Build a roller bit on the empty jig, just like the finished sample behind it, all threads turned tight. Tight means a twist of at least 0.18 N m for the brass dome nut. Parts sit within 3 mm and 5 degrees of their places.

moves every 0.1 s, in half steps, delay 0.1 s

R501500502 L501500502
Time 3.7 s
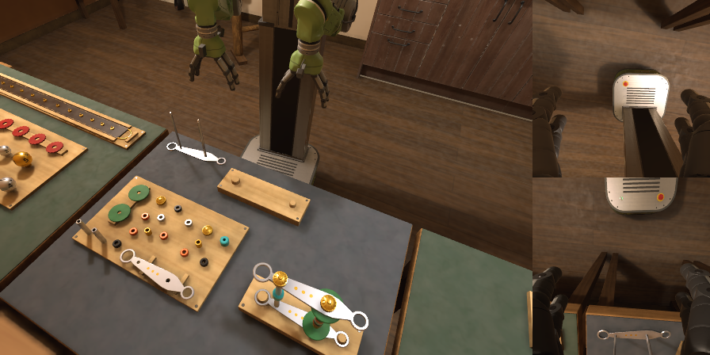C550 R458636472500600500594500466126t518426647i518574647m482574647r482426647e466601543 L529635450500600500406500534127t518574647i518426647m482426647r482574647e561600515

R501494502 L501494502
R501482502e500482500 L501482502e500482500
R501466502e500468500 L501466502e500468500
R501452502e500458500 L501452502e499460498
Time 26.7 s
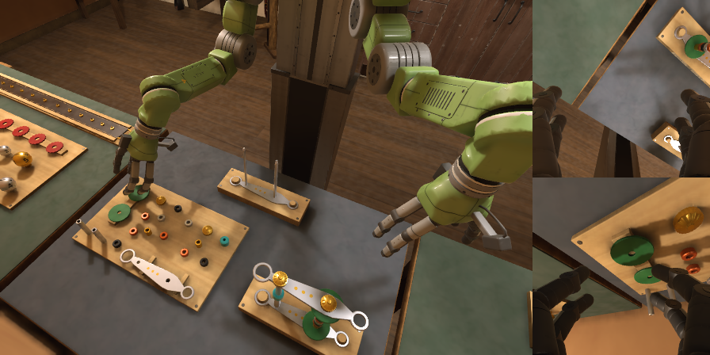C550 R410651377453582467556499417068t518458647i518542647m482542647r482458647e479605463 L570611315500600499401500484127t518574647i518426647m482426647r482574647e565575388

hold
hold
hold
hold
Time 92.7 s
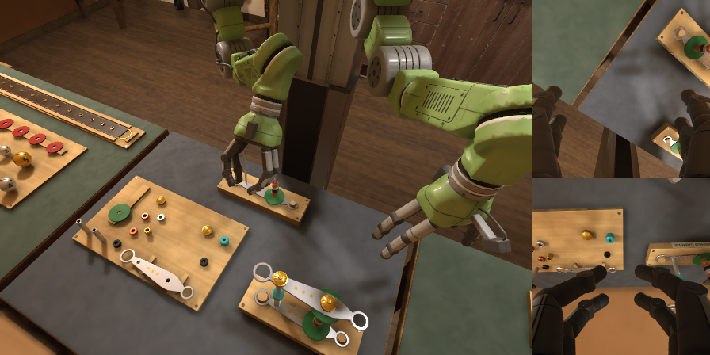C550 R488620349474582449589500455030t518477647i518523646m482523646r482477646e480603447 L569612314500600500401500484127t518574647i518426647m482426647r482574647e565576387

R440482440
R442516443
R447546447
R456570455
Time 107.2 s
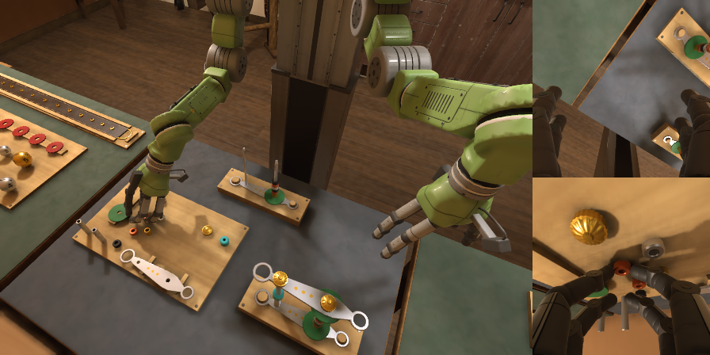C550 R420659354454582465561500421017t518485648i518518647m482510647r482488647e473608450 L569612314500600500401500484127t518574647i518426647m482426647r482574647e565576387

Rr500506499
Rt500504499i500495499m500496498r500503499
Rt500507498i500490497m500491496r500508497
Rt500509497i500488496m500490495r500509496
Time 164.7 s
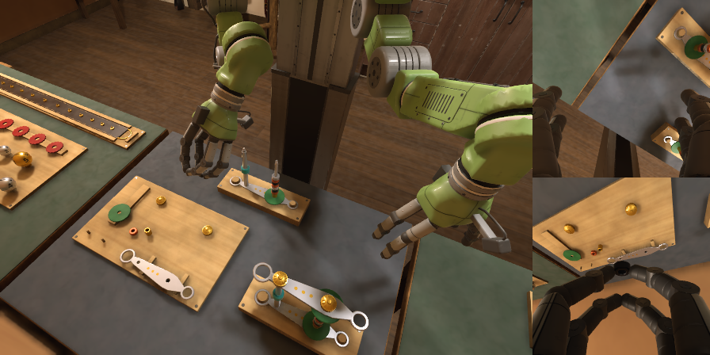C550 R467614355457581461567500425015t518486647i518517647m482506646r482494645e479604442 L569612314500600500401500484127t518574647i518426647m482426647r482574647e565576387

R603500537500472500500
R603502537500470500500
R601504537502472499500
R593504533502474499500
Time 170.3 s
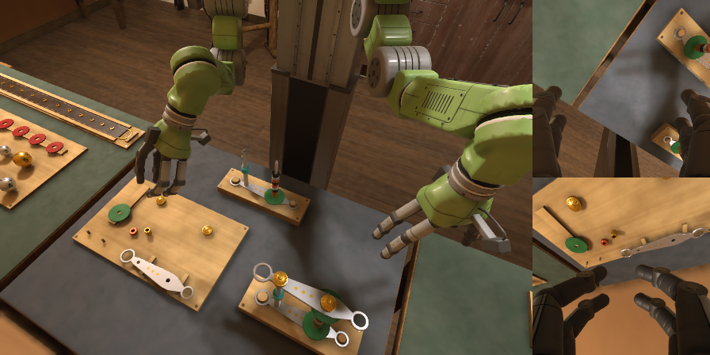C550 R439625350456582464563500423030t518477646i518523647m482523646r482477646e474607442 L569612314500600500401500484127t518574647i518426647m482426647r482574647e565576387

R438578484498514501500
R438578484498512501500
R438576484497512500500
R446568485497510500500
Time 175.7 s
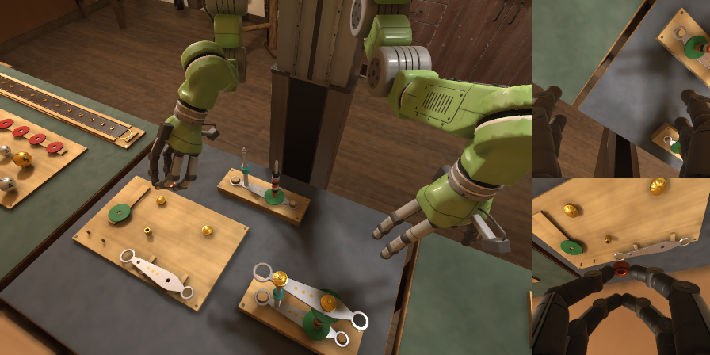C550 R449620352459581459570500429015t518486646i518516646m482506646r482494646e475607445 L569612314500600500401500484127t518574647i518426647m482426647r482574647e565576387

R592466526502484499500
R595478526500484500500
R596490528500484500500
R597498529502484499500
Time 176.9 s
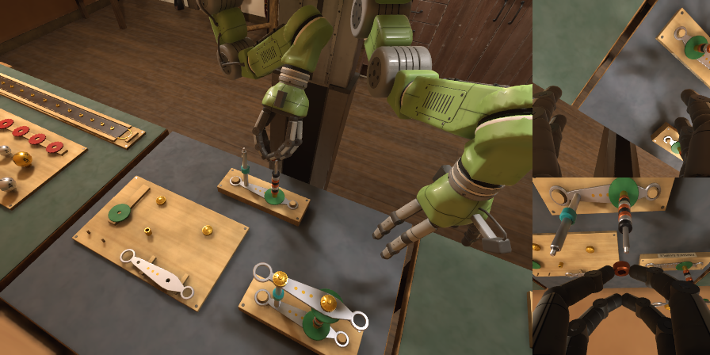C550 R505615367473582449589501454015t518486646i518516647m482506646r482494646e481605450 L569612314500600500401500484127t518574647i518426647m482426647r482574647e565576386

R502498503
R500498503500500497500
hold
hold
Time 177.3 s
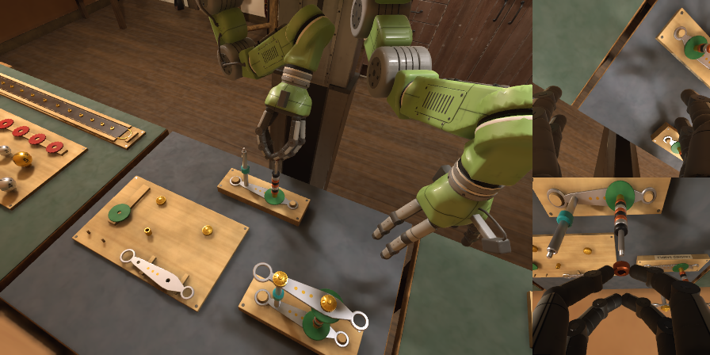C550 R505615367474582449589500455016t518485646i518517646m482506646r482494646e481605450 L569612314500600500401500484127t518574647i518426647m482426647r482574647e565576387

hold
hold
R498498504
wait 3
R501510504
R502522506
R501524504
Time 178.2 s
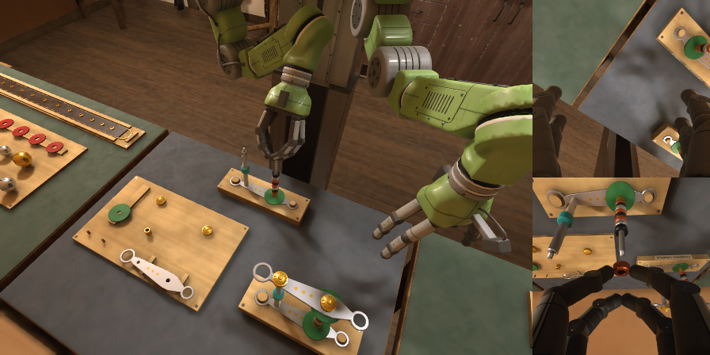C550 R505616367474582449589500454016t518485646i518517646m482506646r482494646e481605450 L569612314500600500401500484127t518574647i518426647m482426647r482574647e565576387

R500526503
R500534503
R500540503
R498536504
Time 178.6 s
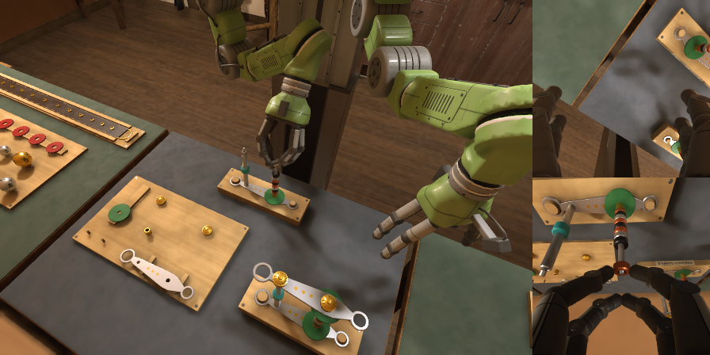C550 R505622367474582449589500454016t518485646i518517646m482506646r482494646e479607453 L569612314500600500401500484127t518574647i518426647m482426647r482574647e565576387

R498528504t500502499i500496499m500497499r500503499
R498514504t500501500i500499500m500499500r500501500
R500504503t500499500i500501500m500501500r500499500
Rt500499500i500501500m500501500r500499500
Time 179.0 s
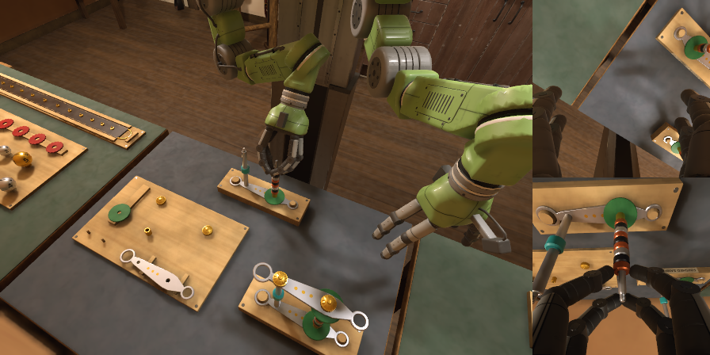C550 R505629368474582449589500454016t518485646i518517647m482507646r482493646e478608455 L569612314500600500401500484127t518574647i518426647m482426647r482574647e565576386

Rt500498500i500502500m500502500r500498500
Rt500497500i500503500m500503500r500497500
Rt500494500i500506500m500508500r500492500
Rt500493500i500506500m500514500r500486500
Rt500496500i500504500
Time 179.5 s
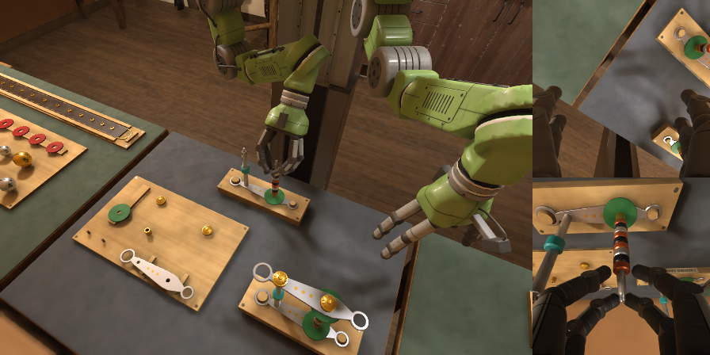C550 R505629367474582449589500455024t518481646i518521647m482510646r482490646e478608455 L569612314500600500401500484127t518574647i518426647m482426647r482574647e565576386

Ri500500499
Ri500499500
hold
hold
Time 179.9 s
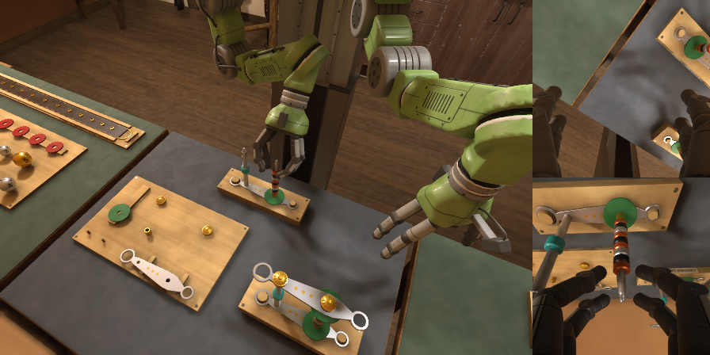C550 R505629368474582449589500455031t518477647i518523647m482522646r482478646e478608455 L569612314500600500401500484127t518574647i518426647m482426647r482574647e565576387

R500484503t500501500i500499500m500499500r500501500
R500464503t500505499i500493498m500494499r500506499
R498442504498502501500t500502500i500498500m500499500r500501500
R495426504t500503499i500495499m500496499r500503499
R483434498500502500500t500499501i500502501m500502501r500498501
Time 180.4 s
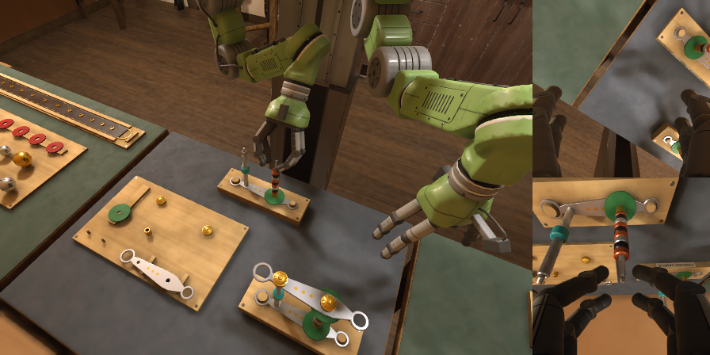C550 R505621368474582449589500454024t518480646i518519646m482519646r482481646e479607453 L569612314500600500401500484127t518574647i518426647m482426647r482574647e565576387

R466452491m500501501
R440474483500502500500
R418490477500504500500i500501500
R407498473
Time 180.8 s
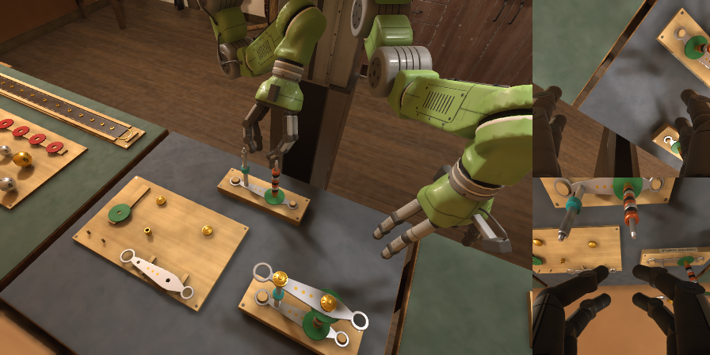C550 R498611365473582449588500453026t518479647i518521647m482521647r482479647e481605449 L569612314500600500401500484127t518574647i518426647m482426647r482574647e565576386

R403498471
R401498472498502501500
R402498474498504501500
R404502472
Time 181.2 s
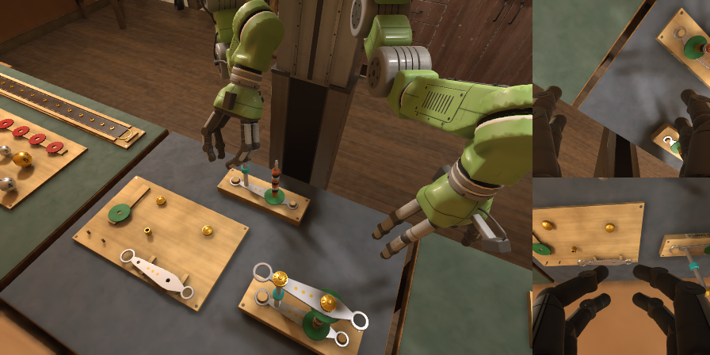C550 R477611358473582450588500452026t518479647i518521646m482521647r482479647e478606449 L569612314500600500401500484127t518574647i518426647m482426647r482574647e565576387

R408508471
R418528474498504501500
R427550480
R436566481
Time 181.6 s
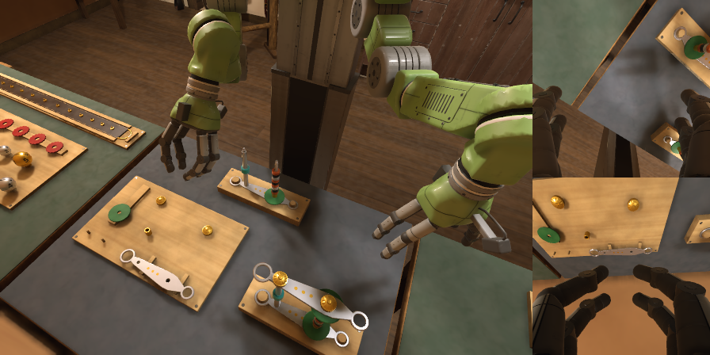C550 R457614352472582450587500450026t518479647i518521646m482521647r482479647e475606446 L569612314500600500401500484127t518574647i518426647m482426647r482574647e565576387

R440576483498502501500
R440580483498504501500
R441580485
R442580483
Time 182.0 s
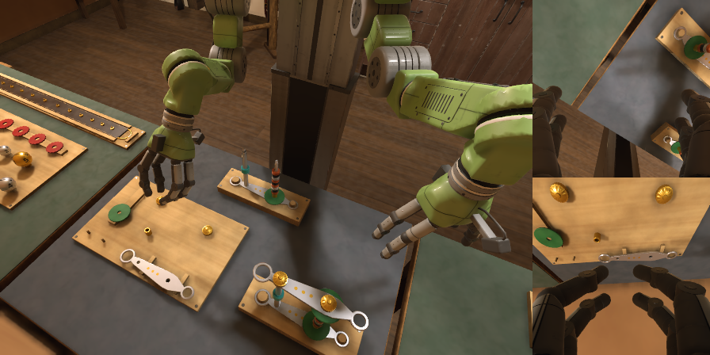C550 R441631347470582451586500448026t518479647i518521646m482521647r482479647e473609448 L569612314500600500401500484127t518574647i518426647m482426647r482574647e565576387

R442580483500502500500
R448570484
R458558487498502501500
R472542493
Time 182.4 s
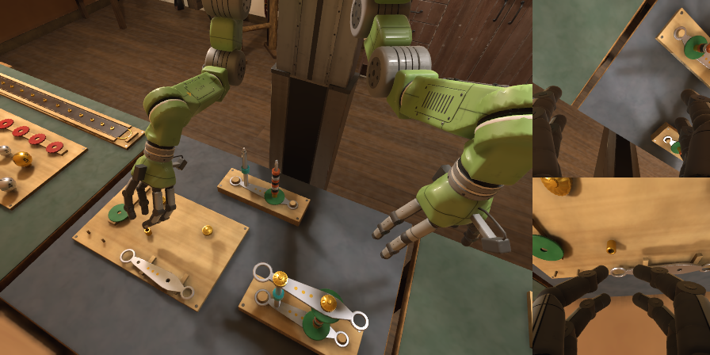C550 R429647343470582452585500447026t518479647i518521646m482521647r482479647e471609446 L569612314500600500401500484127t518574647i518426647m482426647r482574647e565576387

R485524496
R493512500
hold
hold
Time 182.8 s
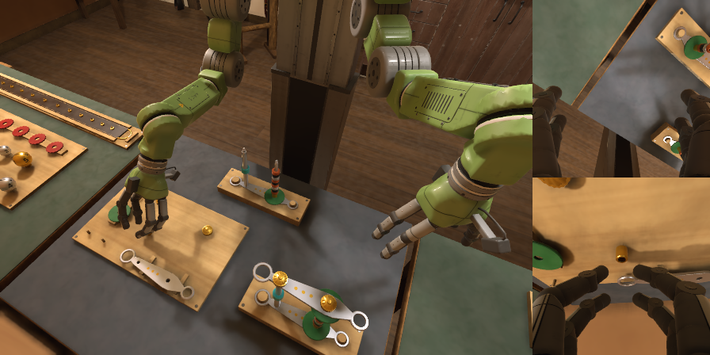C550 R426652342470582451585500447026t518479647i518521646m482521647r482479647e471609445 L569612314500600500401500484127t518574647i518426647m482426647r482574647e565576387

hold
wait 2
R503498500
hold
hold
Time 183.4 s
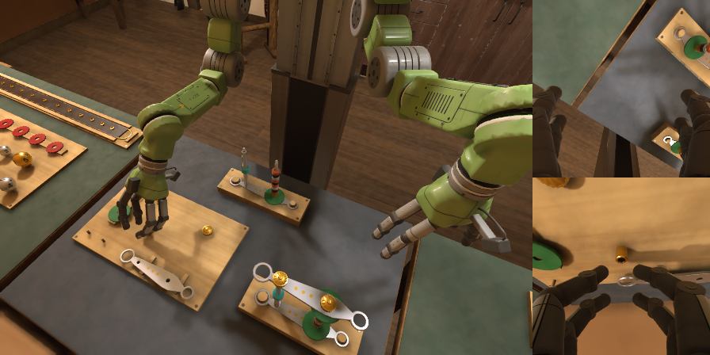C550 R426652342469582451585500447026t518479647i518521646m482521647r482479647e471609445 L569612314500600500401500484127t518574647i518426647m482426647r482574647e565576387

hold
R498512501
R498526501
R498528501
R500522503
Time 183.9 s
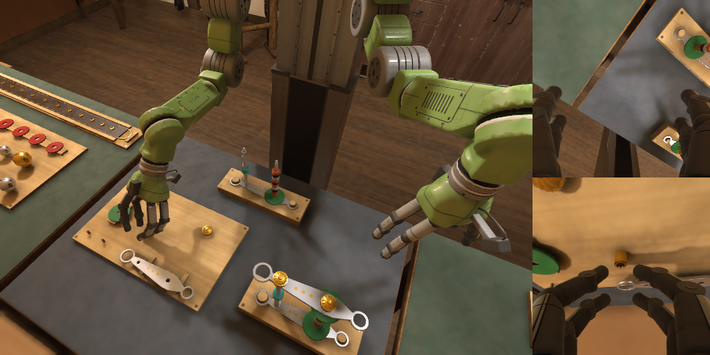C550 R426655342469582451585500447026t518479647i518521646m482521647r482479647e471609445 L569612314500600500401500484127t518574647i518426647m482426647r482574647e565576387

R500512503
hold
hold
Rt500504500i500498500m500497500r500503500
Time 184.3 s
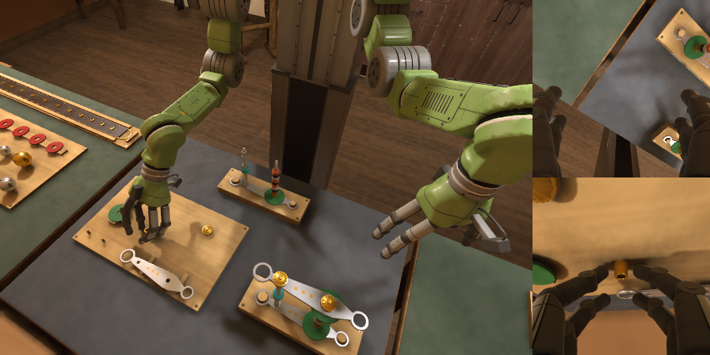C550 R426658342469582451585500447026t518479647i518521646m482521647r482479647e471609445 L569612314500600500401500484127t518574647i518426647m482426647r482574647e565576387

Rt500506500i500495500m500494500r500505500
Rt500506500r500505500
Rt500506500i500495500m500494500r500505500
Rt500506500i500495500m500494500r500505500
Rt500506500i500495500m500494500r500505500
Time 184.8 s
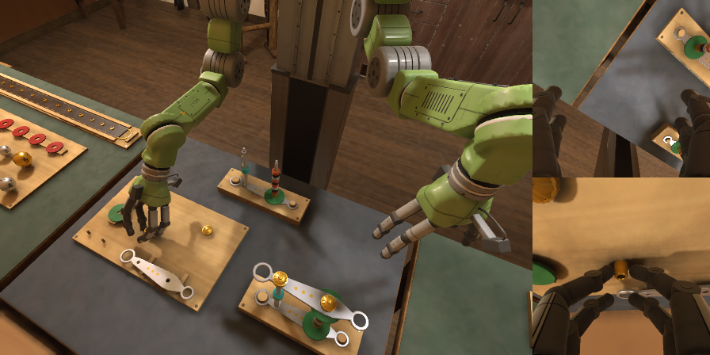C550 R426658342469582451585500447015t518486647i518516646m482515647r482484647e471609445 L569612314500600500401500484127t518574647i518426647m482426647r482574647e565576387

Rt500501500i500500499m500494500r500505500
Rt500500499i500500499m500494500r500505500
Rm500494500r500506500
Rr500506500
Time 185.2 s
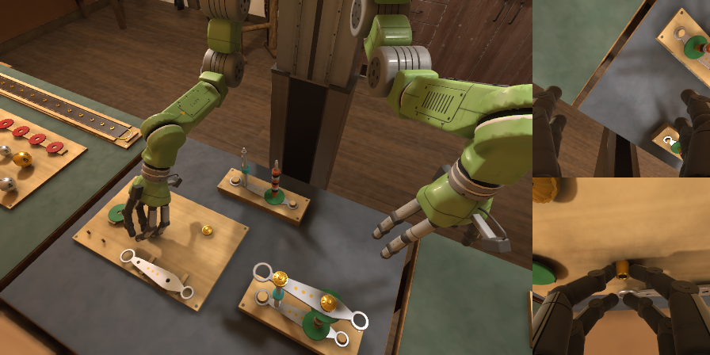C550 R426658342469582451585500447013t518487648i518516647m482508647r482489647e471609445 L569612314500600500401500484127t518574647i518426647m482426647r482574647e565576387

Rt500503499i500498500m500497499r500502499
Rt500506498i500493498m500493496r500506496
Rt500510497i500488496m500488494r500511494
Rt500510496i500486495m500487493r500513494
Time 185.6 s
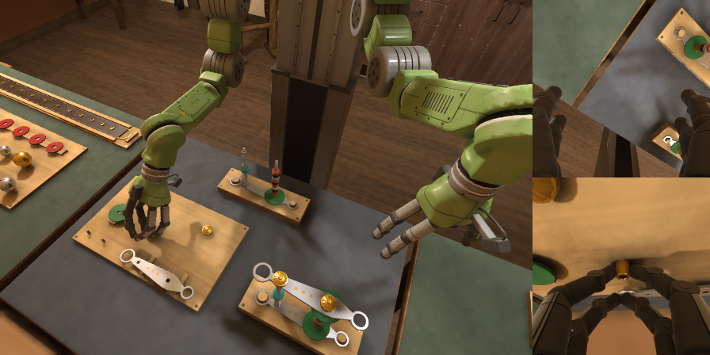C550 R426658342469582451585500447011t518489647i518516647m482505647r482493646e471609445 L569612314500600500401500484127t518574647i518426647m482426647r482574647e565576387

Ri500486494
hold
Rm500487494
hold
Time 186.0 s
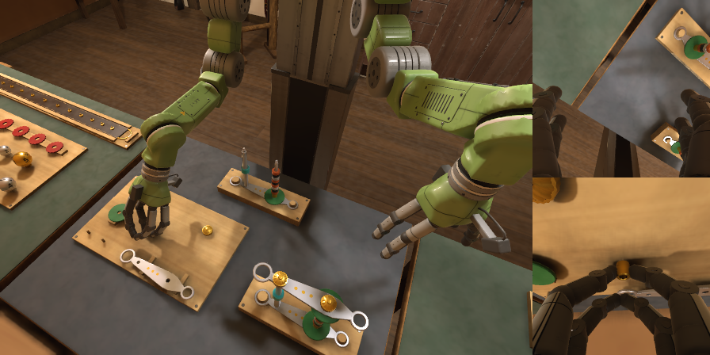C550 R426658342469582451585500447010t518490647i518515646m482504646r482493646e471609445 L569612314500600500401500484127t518574647i518426647m482426647r482574647e565576387

hold
R502484503
R505464504
R522444509
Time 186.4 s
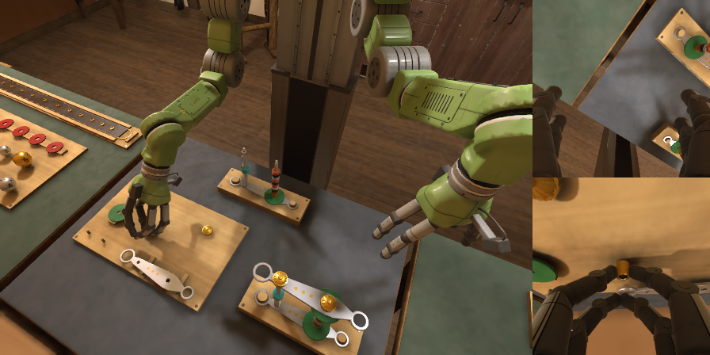C550 R426656342470582451585500447010t518490647i518515646m482504646r482493646e471609445 L569612314500600500401500484127t518574647i518426647m482426647r482574647e565576387

R540430517
R556422521500498500500
R561420521500496500500
R564420522
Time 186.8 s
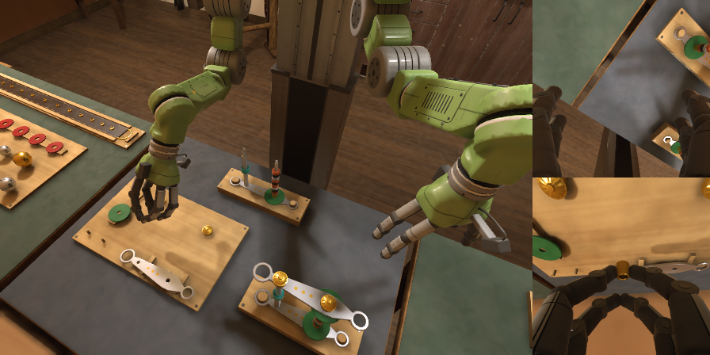C550 R437639346470582451586500448010t518489647i518515646m482504646r482493646e473609449 L569612314500600500401500484127t518574647i518426647m482426647r482574647e565576387

R567422522500498500500
R570426523502496499500
R572430526
R579438528500498500500
